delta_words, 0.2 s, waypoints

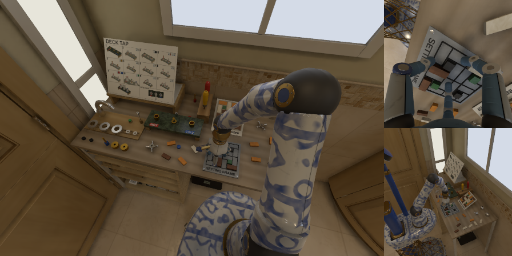R 115 718 361, -1 100 -4, 24 4 97, 66, tips 0 -37 147, 32 18 147, -42 26 147. Base. Camera 750, 0 80 60, 100 0 0

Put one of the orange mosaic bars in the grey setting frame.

R left 3 up 11 near 1 tipaway 0 close 7t500500500i500500500m509493499 B500500500
